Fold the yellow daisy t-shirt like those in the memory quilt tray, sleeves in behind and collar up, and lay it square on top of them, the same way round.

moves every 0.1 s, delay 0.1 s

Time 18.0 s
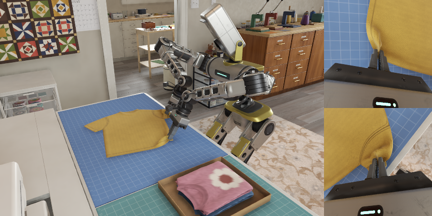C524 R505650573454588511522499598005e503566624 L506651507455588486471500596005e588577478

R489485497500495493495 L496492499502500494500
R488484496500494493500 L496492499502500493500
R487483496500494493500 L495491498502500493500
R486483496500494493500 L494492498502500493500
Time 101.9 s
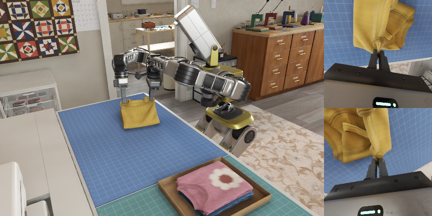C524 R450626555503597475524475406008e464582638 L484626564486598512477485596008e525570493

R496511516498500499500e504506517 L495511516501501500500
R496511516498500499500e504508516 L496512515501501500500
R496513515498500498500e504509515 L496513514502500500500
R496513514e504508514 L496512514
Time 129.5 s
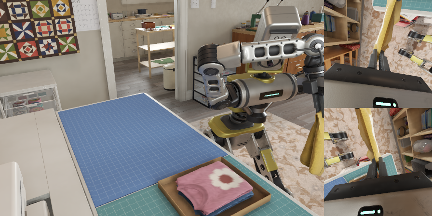C524 R623585422525595483533475409007e541546454 L653585435494595470459525588007e711561489

B499500492
B499500483
B500500473
R499500499500501500500 L499500499 B501500464
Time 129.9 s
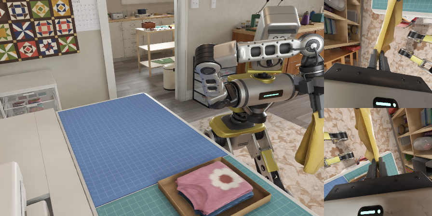C524 R619584422525595482529475408007e539546455 L649584433493595470462526589007e710561485

L499500500500501500500 B501500455
R499500500 B501500447
R499500500 B500500440
B500500435
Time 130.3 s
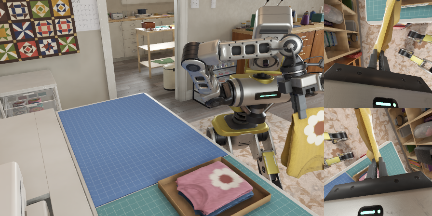C524 R602584422521595478515475404007e530546465 L634584428488595471477526594007e703562472

L499500500 B500500430
B500500426
B500500423
B500500422
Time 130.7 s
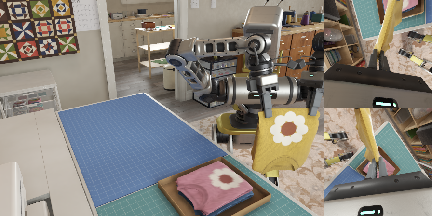C524 R578584426516595474493475403007e517546484 L611585426482595475498526597007e688562453

B500500421
B500500422
B500500424
B500500428
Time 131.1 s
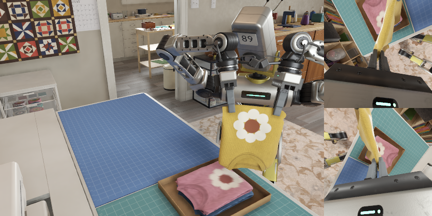C524 R554584437509595471470475408007e509546508 L585585428477595480521526594007e667562437

B500500432
B500500438
B500500444
B500500451
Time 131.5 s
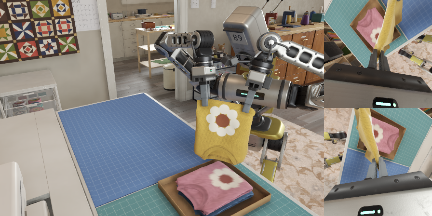C524 R536584450503595469452475416007e506546530 L565585436473595485540526588007e646562427

B500500459
L501500499 B500500468
B500500477
B500500487
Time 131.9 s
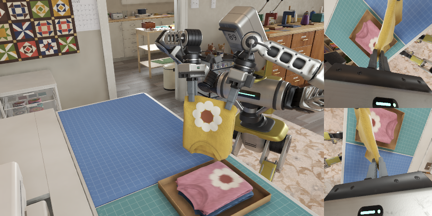C524 R527584460500595469442475422007e507546543 L554585441472595488550526583007e632562423

R501500499 L501500500
hold
hold
hold
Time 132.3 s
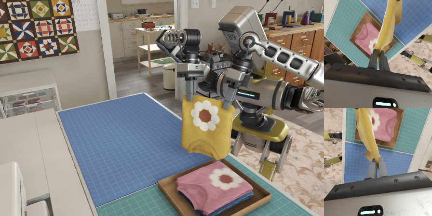C524 R527584460499595469441475423007e508546545 L553585442471595488551526582007e630562423

hold
hold
hold
hold
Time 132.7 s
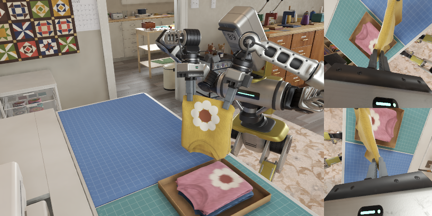C524 R527584460499595469441475423007e508546545 L553585442471595488551526582007e630562423

hold
hold
hold
hold
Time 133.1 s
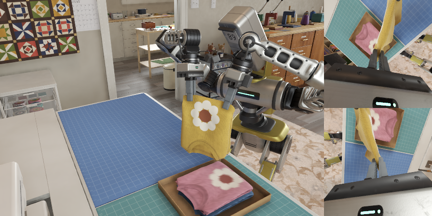C524 R527584460499595469441475423007e508546545 L553585442471595488551526582007e630562422

hold
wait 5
R499500498 L499500498
R499500496499501501500 L498500495499500500500
R497500493498502501500 L496500491498501501500
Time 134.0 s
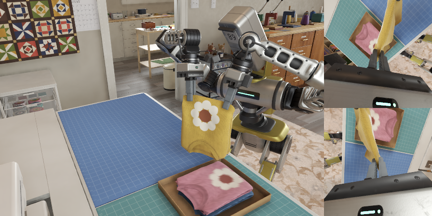C524 R527584460499595469441475423007e508546545 L553585442471595488551526582007e630562422

R496500490498502502500 L495499488498502501500
R494500486497503502500 L493499484497502501500
R493500483496504502500 L491500480496503502500
R491500481496505503500 L489500478496503503500
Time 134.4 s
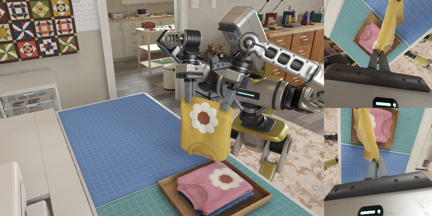C524 R525584456496594466440471426007e508546543 L551584437470594486553529580007e629563422

R491500479496506504500e508496488 L488500475496503503500
R490500478496506504500e510496488 L487500473495504503500
R490499477495506505500 L486500473494504504500
R489500477495507505500 L486500472494504504500
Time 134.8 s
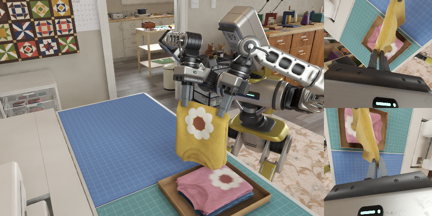C524 R520584447488592462436463433007e511545537 L545584426465592482555536575007e628565421

R489500477495507505500 L485500472494505504500e498504498
R488501477495507505500 L484501472494505504500e498503499
R488501477495507505500 L484502472494505505500
R489502478495507506500 L484502473494505505500
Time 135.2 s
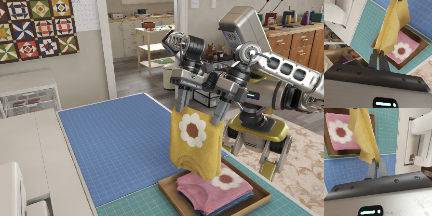C524 R515585437477587457432454443007e515545530 L538585414458588477558546567007e626567420

R489502479496507506500 L484501474494505505500
R489502481496507506500 L484502476495505504500
R489503482496507505500e512500486 L485503477495505504500
R490503484496507505500 L485504479495505505500
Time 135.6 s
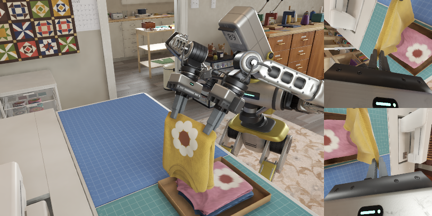C524 R510586427464582455431445453007e519546523 L530586402450582474559555559007e623570420

R491503485497507505500 L486503481495505505500
R491504487498506505500 L487504483496505504500
R491505488498506505500 L487504484497504503500
R492505490498506504500 L488505486497504503500
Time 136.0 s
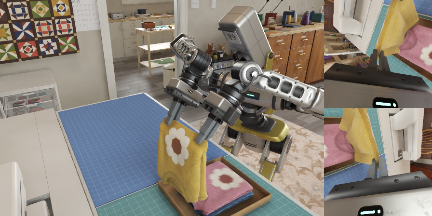C524 R505587421454577456431438462007e523547516 L524587394442577473560562550007e621574419

R493505491498505503500 L489505488497504502500
R495505493499504502500 L491505490498504501500
R495506494500503502500 L491506492498503501500
R495506495500503501500 L492506493498503501500
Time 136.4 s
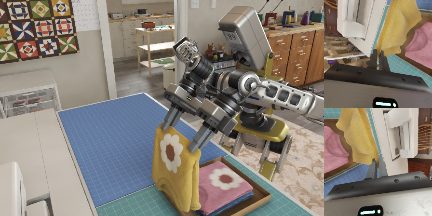C524 R502590416447574459432434469007e526550511 L519590388439575474561565545007e617577420

R495506496500503501500e498509492 L494506494
R496506497 L495506496499501500500
R496506497500501500500 L496506496
R497505497 L497505497
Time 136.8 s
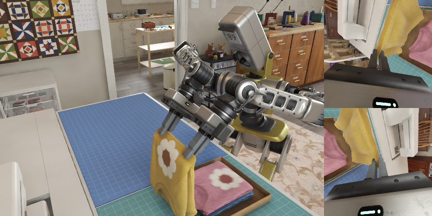C524 R500593415445574461432433471007e525553508 L516593386438574475562567542007e614579421

R498506498501500501500 L498505498
R498505499 L498505499499501499500
R499505500 L498505499
R499504500 L499505499e501499500
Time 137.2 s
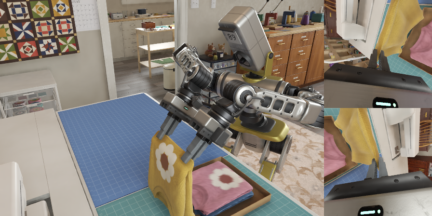C524 R499595414444574462432433470007e525555507 L515595385438574475563567541007e613580421

R499504500 L500504499
R499503500 L500502500
R500502500501500500500 L500503500
R500502500
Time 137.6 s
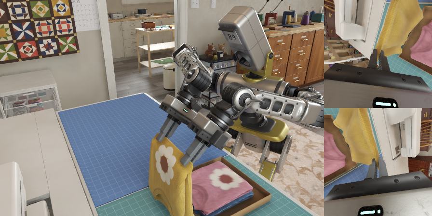C524 R499597414444574462432433470007e525555507 L514597385438574475563566540007e613580421

hold
L500500500
hold
hold
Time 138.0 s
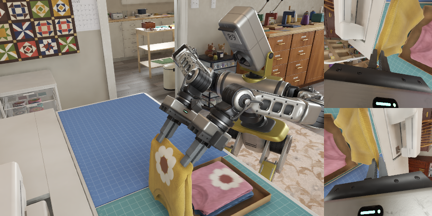C524 R499597414444574462432433469007e525556506 L514597385438574475563566540007e613580421

hold
hold
hold
hold
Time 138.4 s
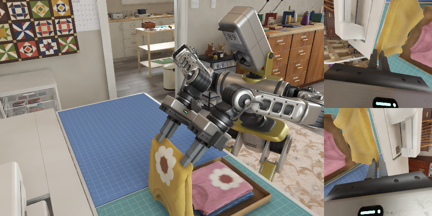C524 R499597414444574462432433469007e525556506 L514597385438574475563566540007e613580421

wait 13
R501501501 L502501501
R503501501 L503501502
R504501502 L504502501
R504502503 L504502502
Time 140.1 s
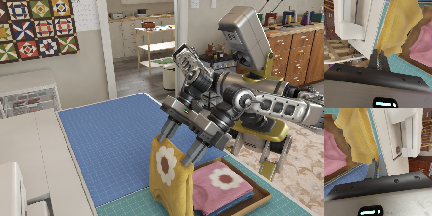C524 R499598414444574462432433470007e525555506 L515598385438574474563566540007e614580420

R504502503 L505502503
R505502503 L505502503
R506502503 L506503503
R506503504 L506503504
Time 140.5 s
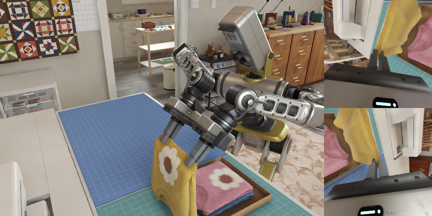C524 R502599415444574462432433469007e525554507 L517599386438574474563566540007e617581419

R507504504 L507503504
R508504504 L508504504500500499500
R509505505500501499500 L509505504
R509505506 L509505505
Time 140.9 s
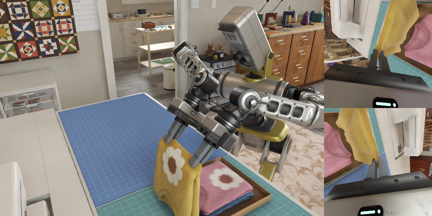C524 R505601417444574462432433470007e525553508 L521601388439575474563566541007e621582417

R509505506e503494503 L509506505
R509506505e504494503 L509507506
R510507506 L510507506
R511508506 L511507506
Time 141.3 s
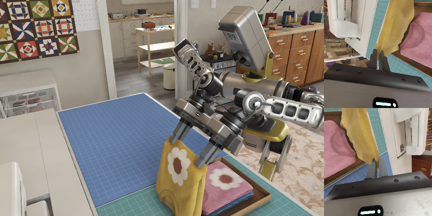C524 R509603419445575463431434470007e526551510 L525603390439575474563566541007e626583415

R512507506 L512507506
R512508507 L512508507
R513509507501500499500 L512509507
R513510508 L513510507500500499500
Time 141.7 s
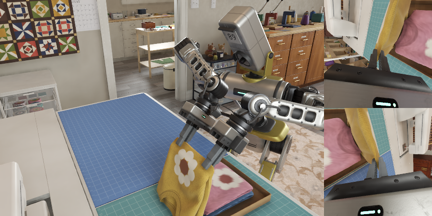C524 R515607422445575463431434470007e527550510 L530607393439575474563566541007e632585413

R513510508 L514511508
R513510508 L514511508e517501499
R514511508e507496501 L514511508
R515512508 L514511508
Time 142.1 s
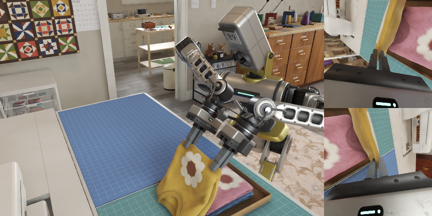C524 R521612425445575463431435469007e528549511 L536612396439575474564566541007e639586412

R515512509 L514512508
R515512509 L515513508
R515512509 L515512509501501499500
R515513509 L515512509
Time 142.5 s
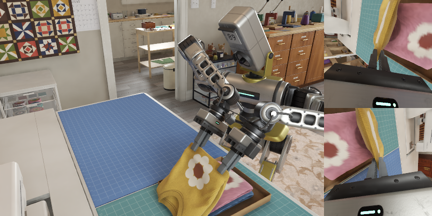C524 R527617429445575463431435469007e530548510 L543617400439575475564565541007e646589411

R515513509500500499500 L515513509
R515513508 L516514509
R515513508e510498496 L516514509
R516514509 L515513508
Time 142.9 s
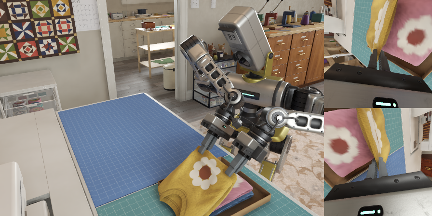C524 R534623433446576463430435469007e533548509 L550623404440576475564565541007e653591412

R515513509 L515513508
R515514509 L515514508
R514513508501500500500 L514513508
R514512508 L514512508500500499500
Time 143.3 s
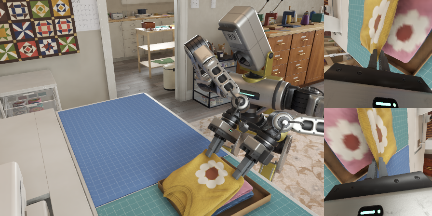C524 R541629436446576463430435469007e537547507 L557629407439576475564565541007e661594413

R514512508e503505494 L513512508
R513512508e498509493 L513512508
R511512507 L512512507
R511511506500500499500 L511511506
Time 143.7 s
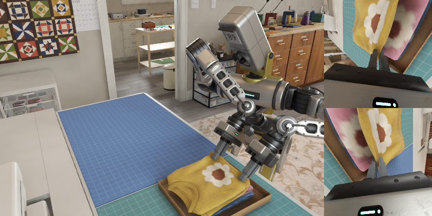C524 R547634440446576464430436469007e538550504 L563634411440576475565564541007e666596414

R511509506e499507494 L511509506
R510509506e495511492 L510509506
R509508505e498508493 L508509505
R507507504 L507507504
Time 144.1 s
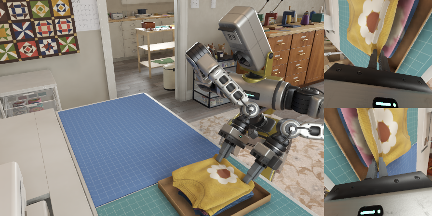C524 R552638442447576464430436469007e538553501 L567638413440576475565564541007e671598415

R504505503 L505505503501500499500
R502503502
R501502501
hold
hold
